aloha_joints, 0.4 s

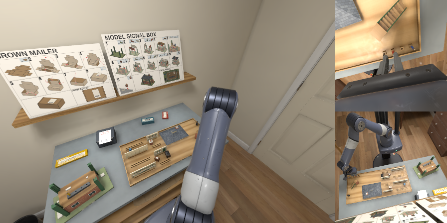R joints 52 51 76 0 53 -50, 378 -403 74, -1 0 -100, -2 -100 0, 17. Torso joints 516. Base. Camera 15 108 755, 68 -39 -62, -50 -87 0
[0.900, 0.889, 1.327, -0.006, 0.931, -0.875, 0.15, 0.516, 0.000, 0.000, 0.000]

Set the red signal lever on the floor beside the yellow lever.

[0.912, 0.898, 1.311, -0.002, 0.932, -0.875, 0.15, 0.516, 0.000, 0.000, 0.000]
